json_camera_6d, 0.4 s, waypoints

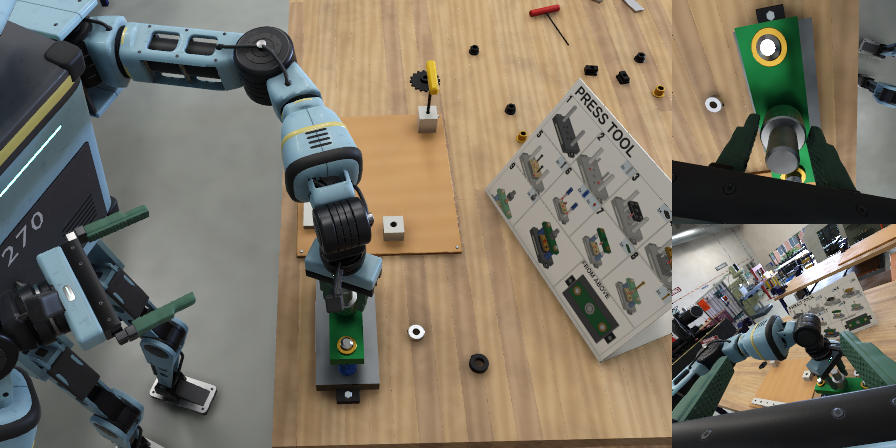R -205 39 771, 83 -41 38, 51 84 -20, 110. L 15 123 1097, 3 58 81, -93 -28 24, 50. Base. Camera 1102, -3 -57 -82
{"right": {"position": [-0.205, 0.039, 0.771], "rotation": [0.231, -0.362, -0.903, 0.510, 0.836, -0.205], "gripper": 0.110}, "left": {"position": [0.015, 0.123, 1.097], "rotation": [-0.368, 0.765, -0.529, -0.929, -0.282, 0.239], "gripper": 0.050}, "base": [0.000, 0.000, 0.000]}

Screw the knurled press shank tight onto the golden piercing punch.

{"right": {"position": [-0.205, 0.039, 0.771], "rotation": [0.231, -0.362, -0.903, 0.510, 0.836, -0.205], "gripper": 0.110}, "left": {"position": [0.014, 0.123, 1.097], "rotation": [-0.372, 0.764, -0.527, -0.928, -0.285, 0.241], "gripper": 0.031}, "base": [0.000, 0.000, 0.000]}
